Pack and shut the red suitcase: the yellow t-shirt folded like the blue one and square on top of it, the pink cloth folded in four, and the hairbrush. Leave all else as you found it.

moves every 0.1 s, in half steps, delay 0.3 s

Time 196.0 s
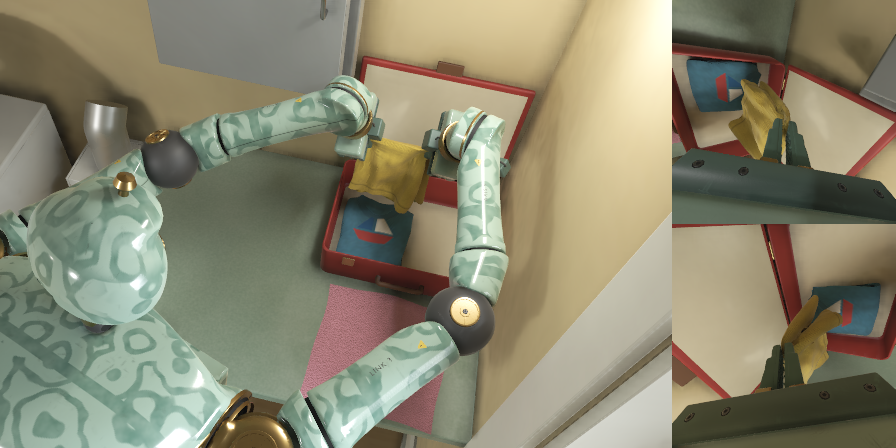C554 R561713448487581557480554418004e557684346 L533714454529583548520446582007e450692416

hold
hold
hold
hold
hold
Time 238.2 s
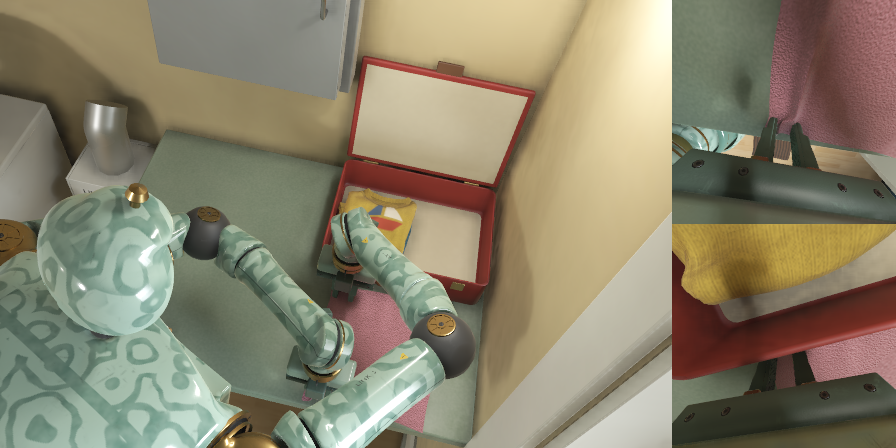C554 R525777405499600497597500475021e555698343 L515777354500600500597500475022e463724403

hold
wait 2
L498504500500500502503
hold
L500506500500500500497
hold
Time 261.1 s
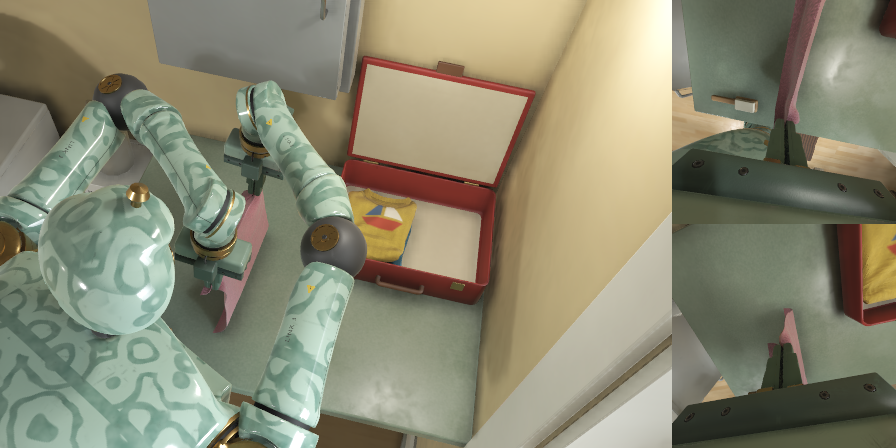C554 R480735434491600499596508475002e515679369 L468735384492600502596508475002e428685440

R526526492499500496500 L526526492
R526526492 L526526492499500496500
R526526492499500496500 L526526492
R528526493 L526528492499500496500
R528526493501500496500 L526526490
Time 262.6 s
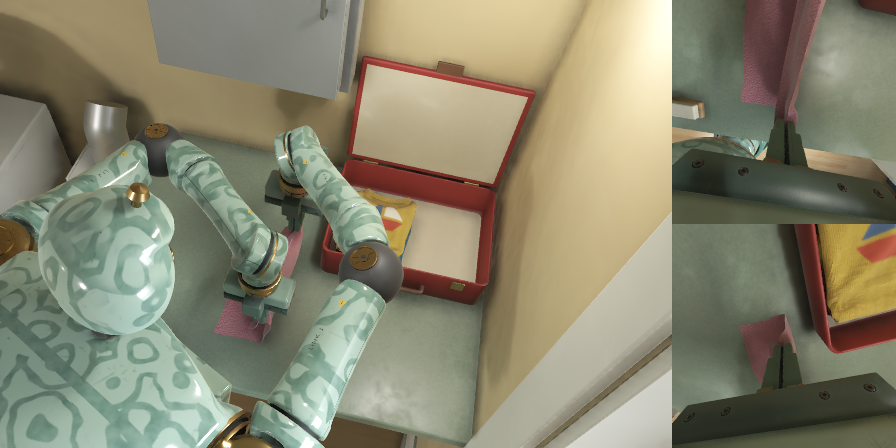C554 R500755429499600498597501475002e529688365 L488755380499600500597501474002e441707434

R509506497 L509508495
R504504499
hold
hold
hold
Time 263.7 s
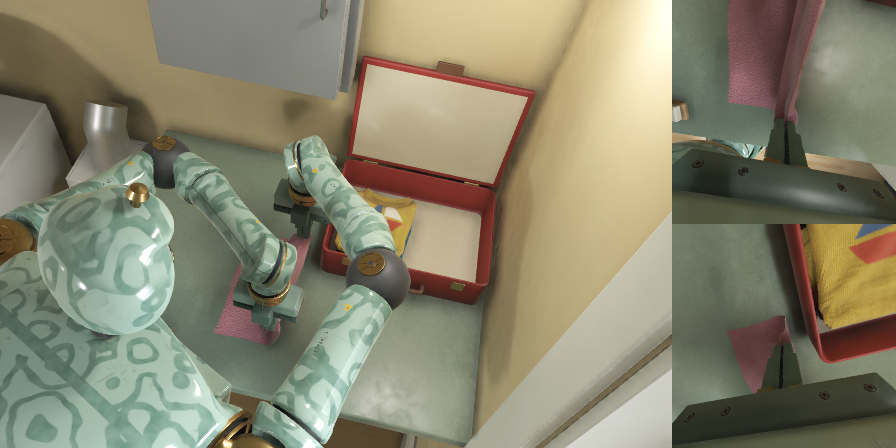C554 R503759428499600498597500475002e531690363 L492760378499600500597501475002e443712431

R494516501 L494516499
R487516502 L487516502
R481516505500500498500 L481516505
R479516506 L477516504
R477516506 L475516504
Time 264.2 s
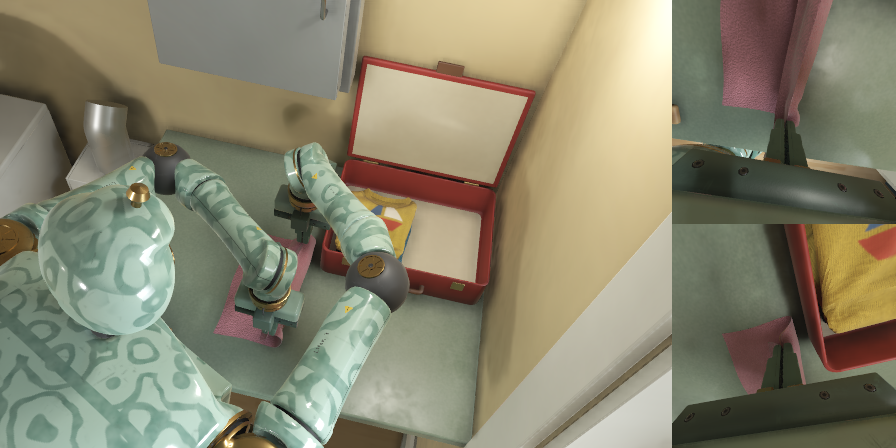C554 R503764428499600498597501475002e531693364 L492764378500600500597501475002e443715431

R477516504 L475516504
R479516504 L479514504
R479514504 L479514502
R481512505 L481514503
R483512503 L483512503
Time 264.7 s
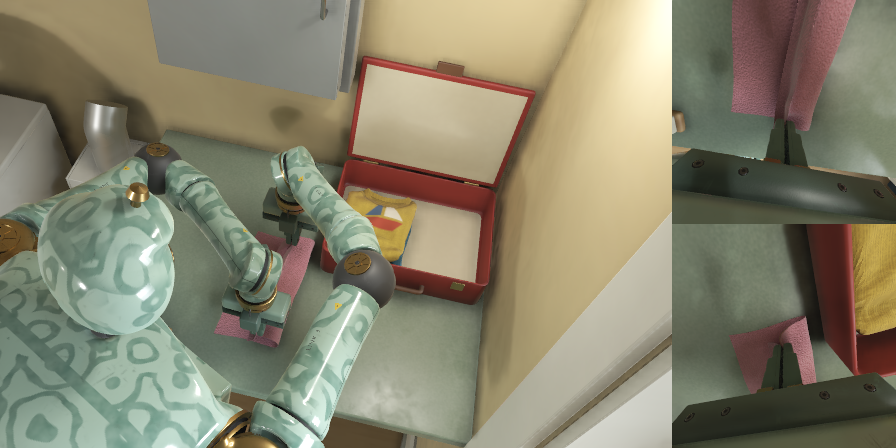C554 R497768430500600498597500474002e527696366 L486768380500600500597500475002e438719433

R485510503 L485510503
R487508504 L487510502
R489506502 L489508502
R492504501 L492504501
R496502501 L494502499
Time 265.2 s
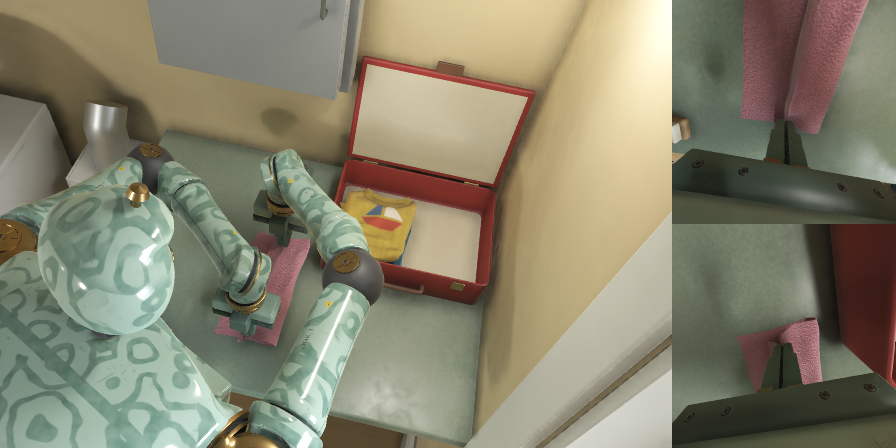C554 R493772431499600498597500474002e523699368 L481772381500600500597500475002e434721435

hold
hold
hold
R494502501 L496502499
R489506502 L494506501
R487512502 L492510501
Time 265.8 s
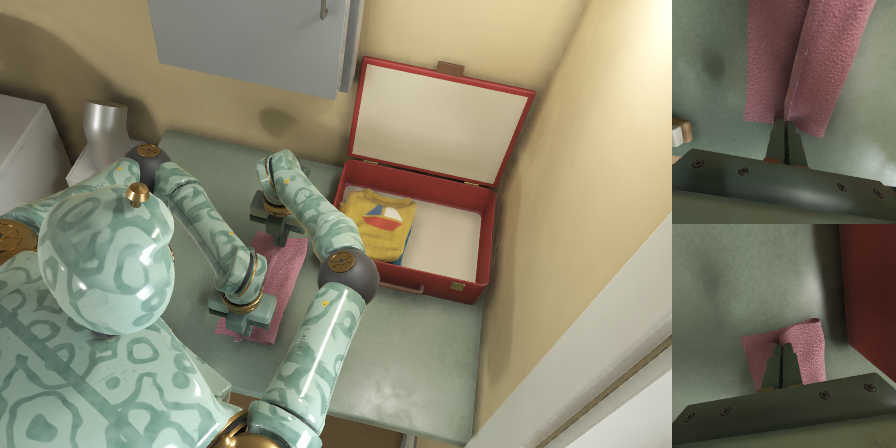C554 R492773431499600498597500474002e522700369 L480773382500600500597501475002e433722435

R492514501 L494512501e488522500
R494512501 L496512499e490522498
R498510502 L496512499e492514499
Le496506501
R500502500 L498506498498500500500
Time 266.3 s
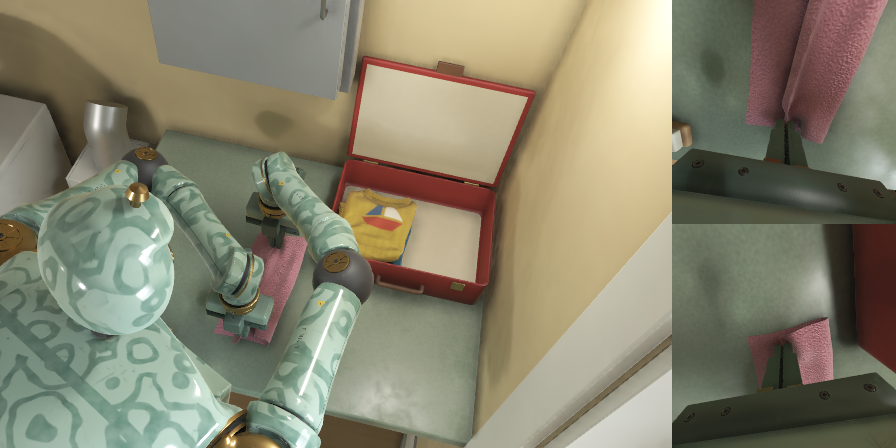C554 R489776432499600498597500474002e520701370 L479775382500600500597500475002e431725436

hold
hold
hold
hold
hold
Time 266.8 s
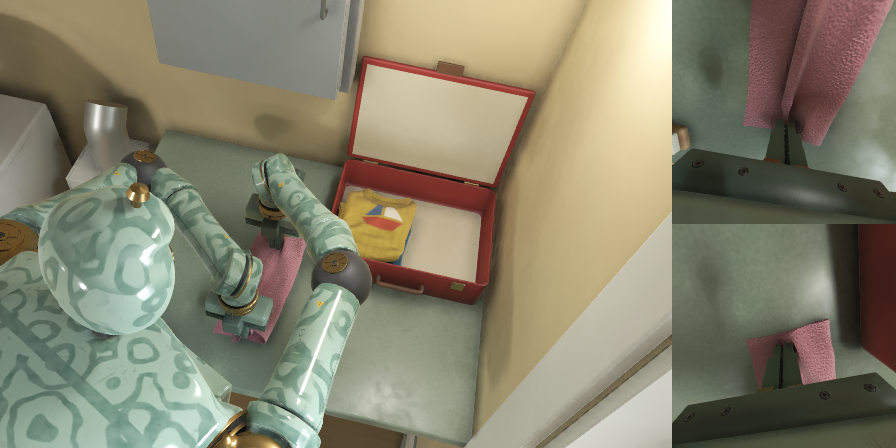C554 R489777432499600498597500474002e519702370 L478777382500600500597500475002e430727435

R498500500500500500510 L496500499500500500510
R494502501 L494500501
L494500501
R494500501500500500505 L494500501500500500505
R494498501 L494500501
R492500501500500500505 L494500501500500500505
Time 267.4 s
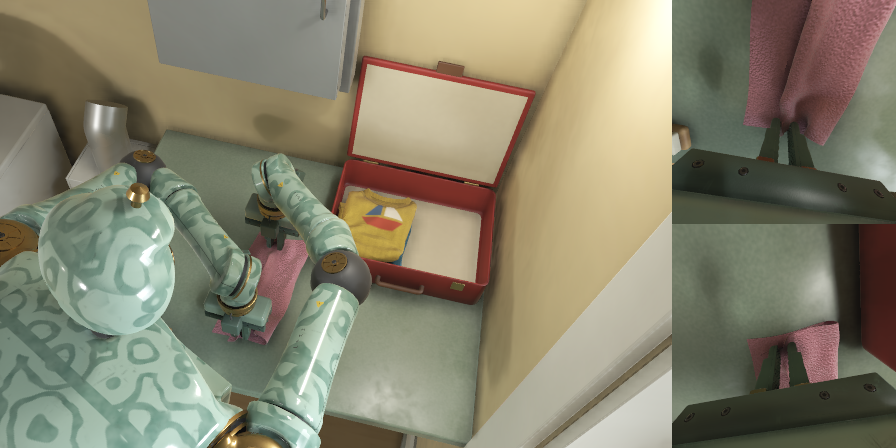C554 R489777432499600497597500474012e519702370 L478777382500600500597500475012e430727436

R492500501 L494500501
R494500501500500500505 L494500501500500500505
R494500501 L494500501
R494500501500500500505 L494500501500500500505
R494500499 L494500501
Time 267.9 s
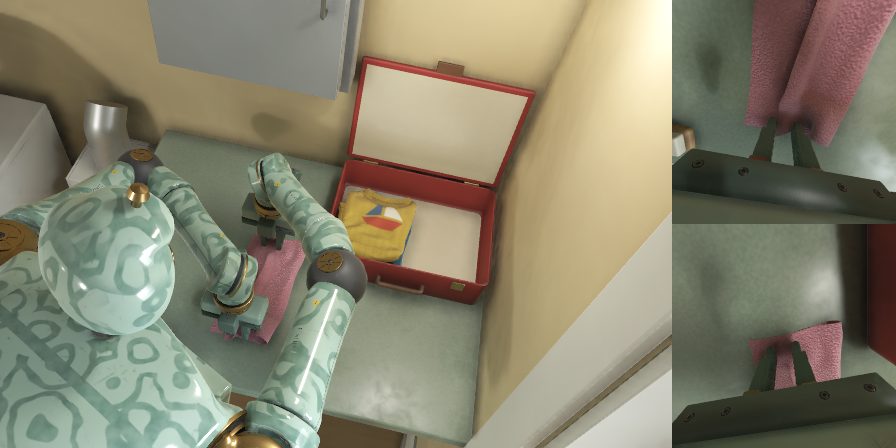C554 R487777433499600497597500474022e518703370 L476777382500600500597500475022e428727436

R494500499500500500505 L494500501500500500505
R494500501 L494500501
R494500501 L494500501
hold
R498500500
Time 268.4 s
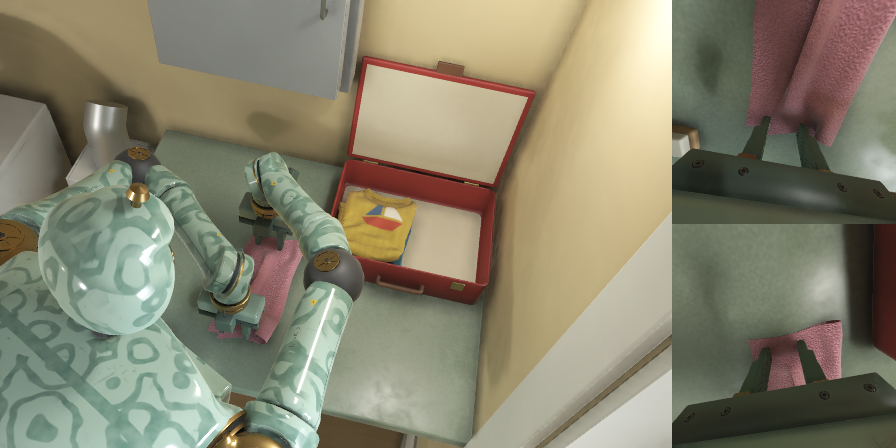C554 R486777433499600497597500474036e516703371 L475777383500600500597500475037e427727437

hold
hold
R498496500 L498496500
R498492500 L500492500
R500488500 L500490500
R500486498500500500503 L500488498
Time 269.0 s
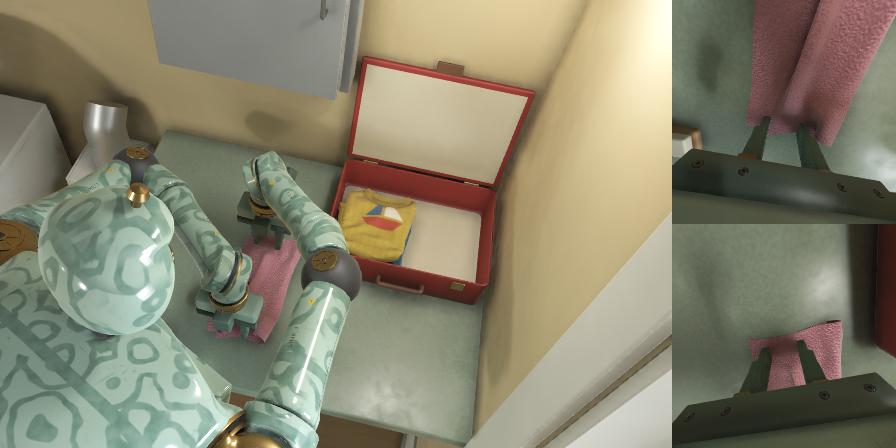C554 R485777433499600497597500474036e516703371 L474777383500600500597500475037e426727437

R500486498500500500503 L500486498
R500484500 L498484498500498500503
R500484500500504500500 L498484500500494500500
R500484498500510502500 L498484500498488500500
R501482496498518502500 L495486503496482499500
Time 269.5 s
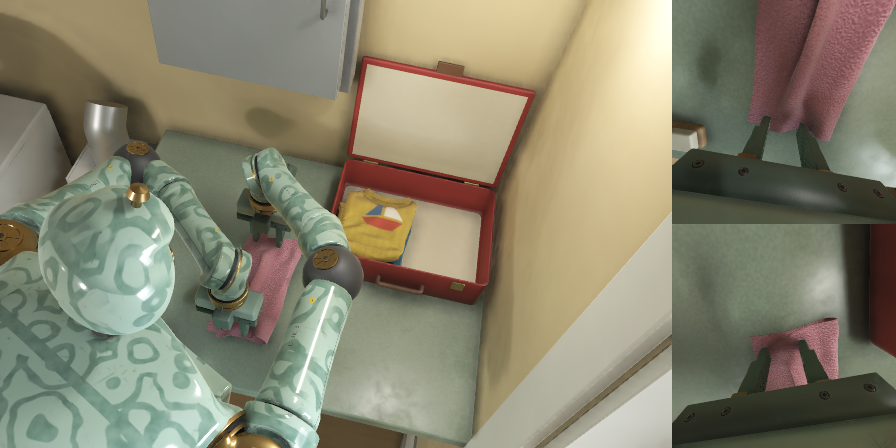C554 R485774433499600497597500474040e516701371 L474774383500600500597500475038e427724438

R505482495498524502500 L493486505494476499500
R507480493497528504500 L490484508492472499500
R512480490495530503500 L486484512492470499500
R513480486495530503500 L483484513492468499500
R513480482495530503503 L481484517492468501500
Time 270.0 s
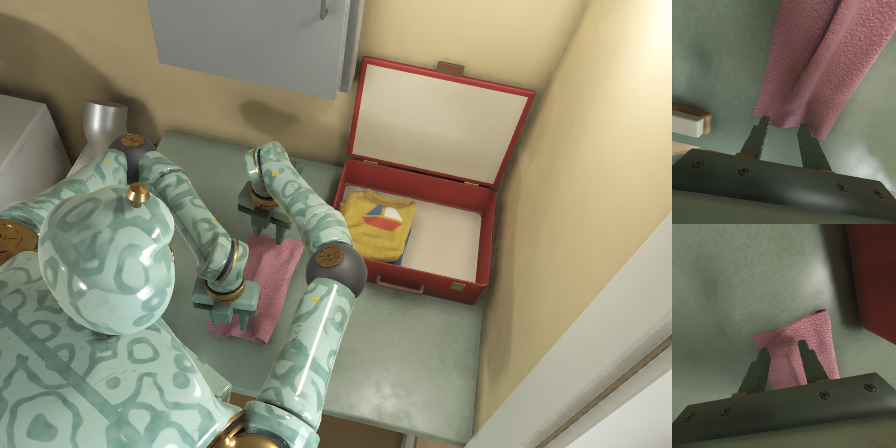C554 R486769432498600496592501461040e517699371 L473770384501600496599498490040e426721440

R518480481495532503500 L478484519492466501500e455496514
R520480479495534503500 L478486520492466499503
R518482477495534503500 L480488523492464499500
R518484477495534503500 L484490524492464499500
R516490476495534505500 L488492524492464499500
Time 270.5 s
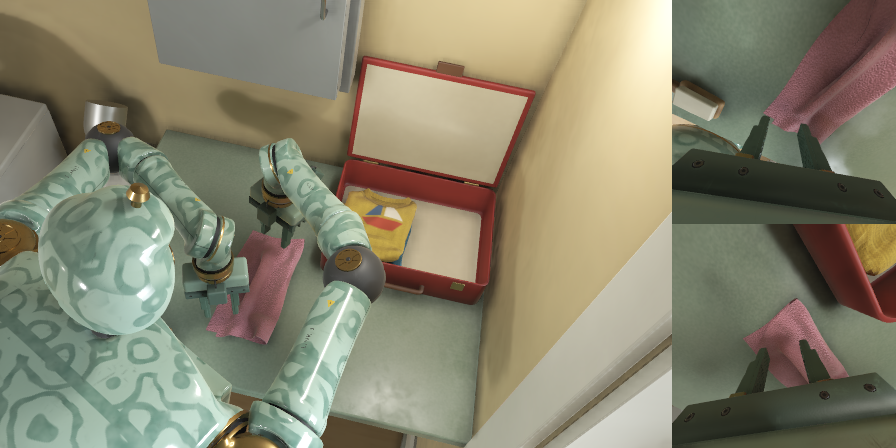C554 R490764429493600493577501436043e523696368 L468766388504599490598498520040e416718444

R514492476495534505500 L492494523492466499500
R510496477497536504500e534508480 L496496522494464499500
R508500477497538504500e534512478 L502500521496464499500
R507502475499538506500e537514476 L507500519496464499500
R507502475499538504500e537514474 L506500521498464498500
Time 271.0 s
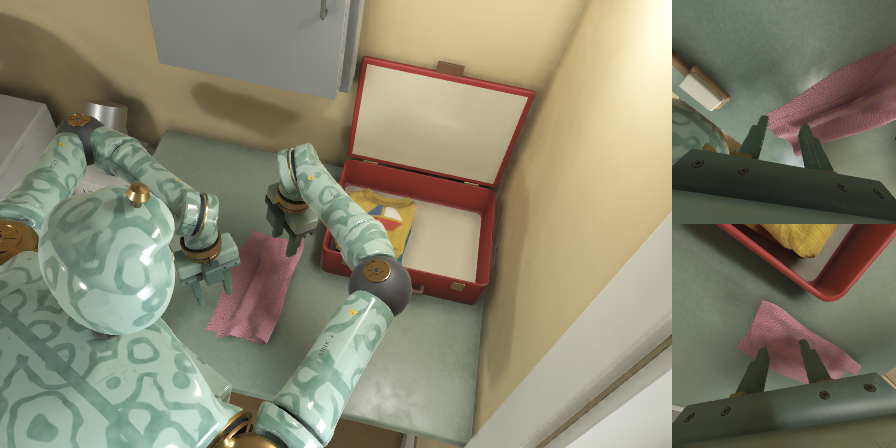C554 R494761423487599492553500415043e533695363 L465764395510598485586499551043e403717446

R505504474499536504500e533514475 L506500521498464498500
R503506474499534504500 L508502524500466498500
R503504474499534504500 L510502524500468498500
R501506474499532504500 L510502522498470498500
R501508474499530504500 L510502522498470498500
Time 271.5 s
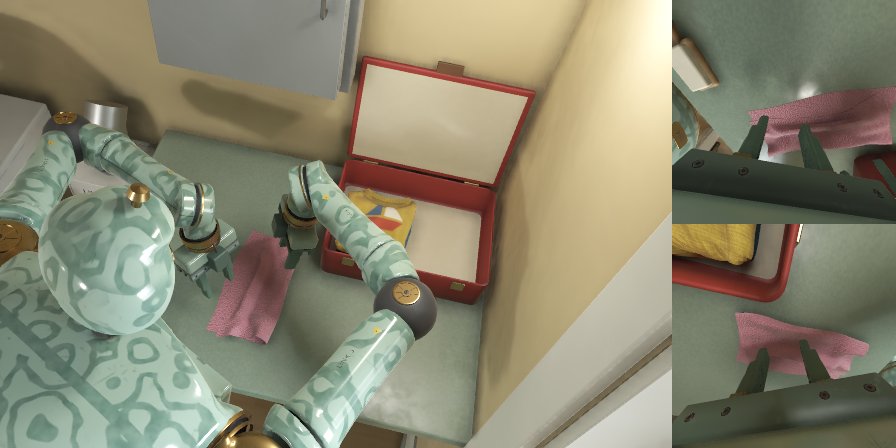C554 R496762416481598497521501402043e542698356 L467764401517598486565500576043e397716447

R500508476499528504500 L511504520498472500500
R500508476499526504500 L511504518500476500500
R500508478500522502503 L511504518500478498500
R499508482500520502500 L509504516500482498500
R497508483500518502500 L510504514500484498500
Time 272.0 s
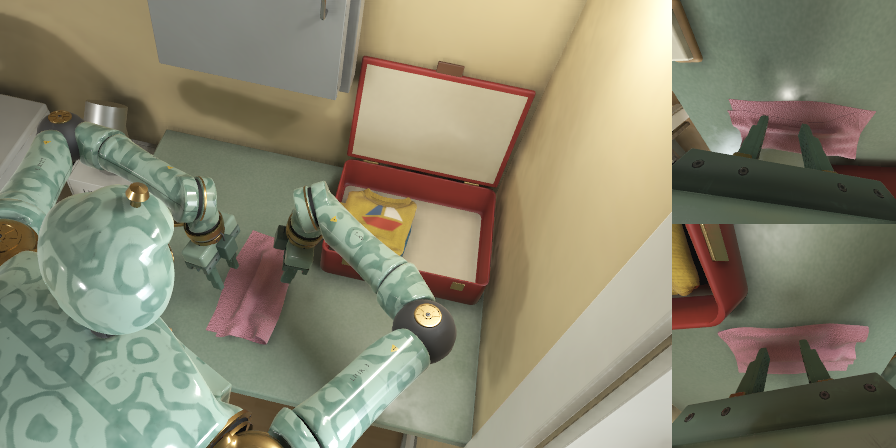C554 R496764410478598502493501400043e549702350 L470765407521597490542500591043e395716447

R499506486500514502500 L508502510500486500500
R500504488500510502500 L506502509500488500500
R499502494500506502500
hold
hold
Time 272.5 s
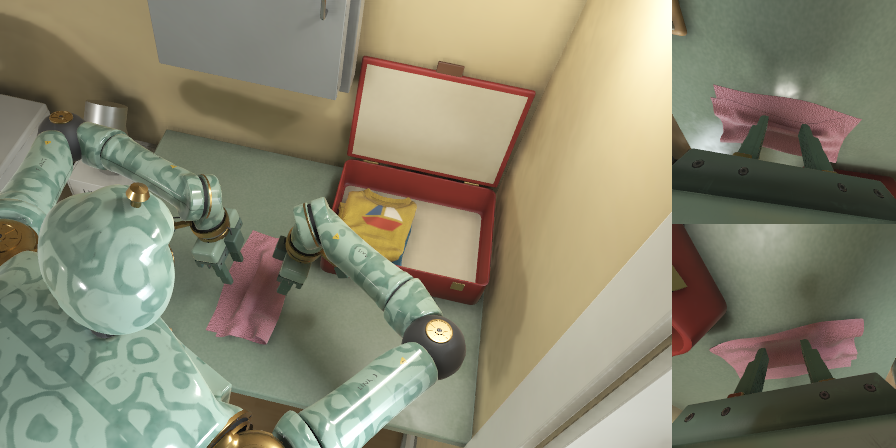C554 R496766406477597506476500403046e553705345 L472766411523597494527500596043e395716447

hold
R498502500 L504500499498500498500
R496504499 L507500497499500496500
R494506499 L509502497499500494500
R492508499 L513502496497500491500
R492510499 L515504497498498489500
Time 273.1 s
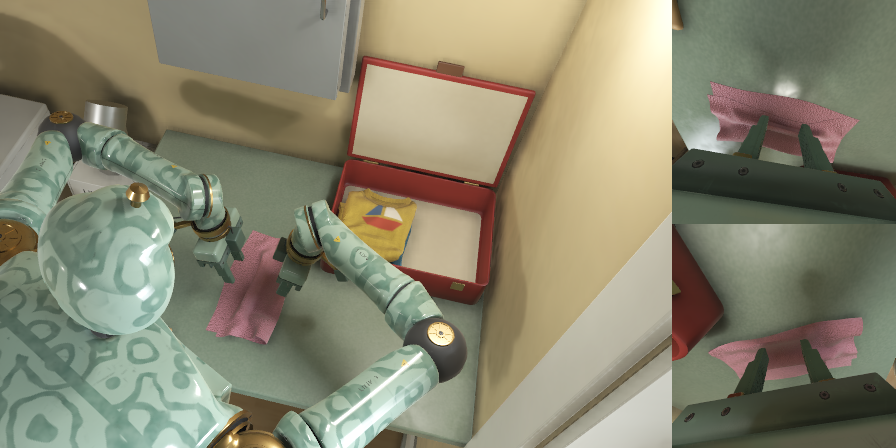C554 R496766405476597506475500403046e553705344 L473766411524597494526500597043e395716447

R492510501 L515506497498500487500
R492512501 L515508497496500487500
R492514499 L515510497496500487500
R494514499 L515510497496500487500
R496514499 L513512496499500486500
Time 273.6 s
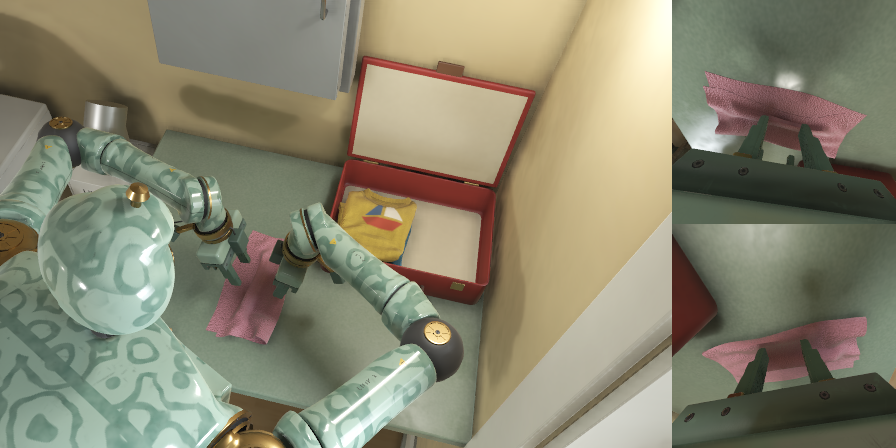C554 R494769405476597506475500403046e552707345 L476767411531595492525500597043e394720446

R496514499 L511514498498500487500
R496514499 L509514497498500489500
R498512500 L507514497497500491500
R498510500 L505516497499500494500
R498508500 L504514499499500496500
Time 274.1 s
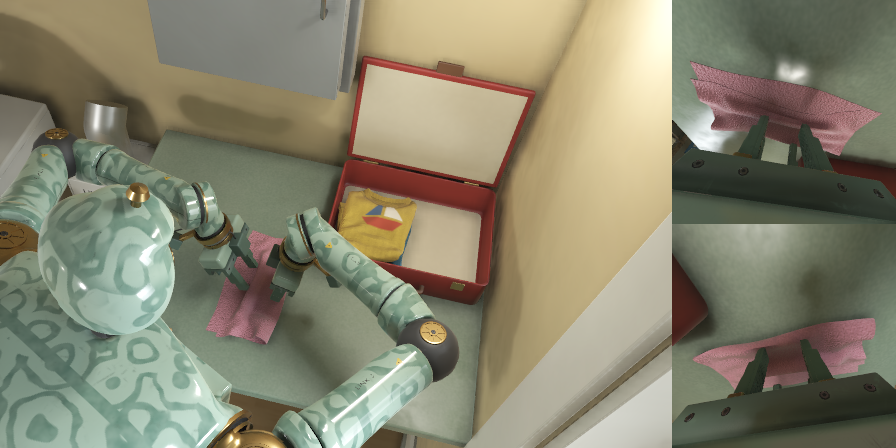C554 R493773405476597506475500403046e552710346 L480771410542590489525500597043e391726444

R500506500500500498497 L502510498
L500504500500498498503
L500502498500500498503
R500498500500500500509 L500500498500500500500
L500498500500500500497
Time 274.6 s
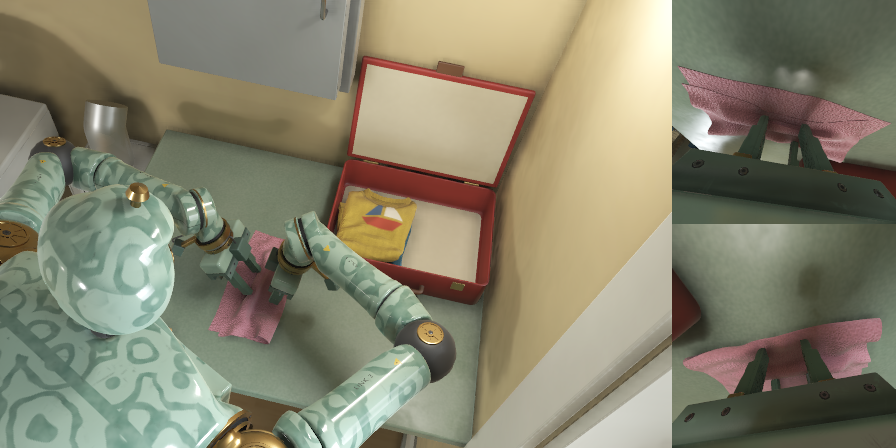C554 R492775406477597506475500403046e551711346 L481774410546588488526500597043e389729442

hold
hold
L498500498
hold
hold
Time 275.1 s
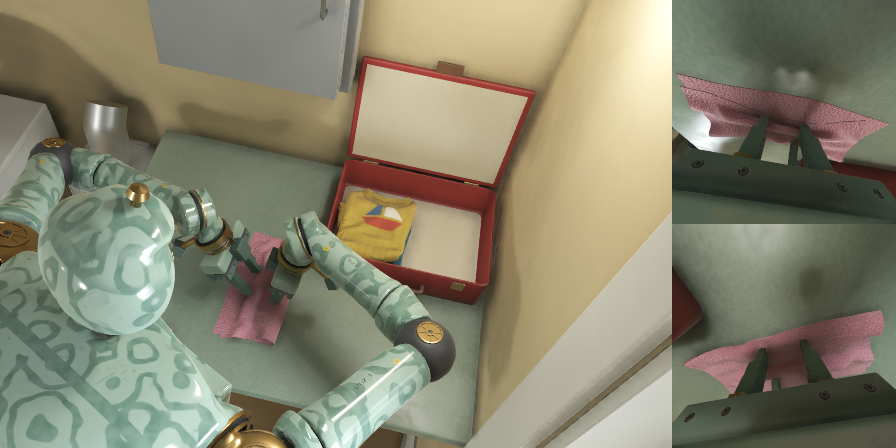C554 R492775406477597506475500403045e551711347 L482774410547587488525500597043e388730442

L500498500500500500503
R498502498 L500500500
R500504498 L500502500500500500497
R500506498 L500504498
R500506498 L502504498
R500508498 L502504498
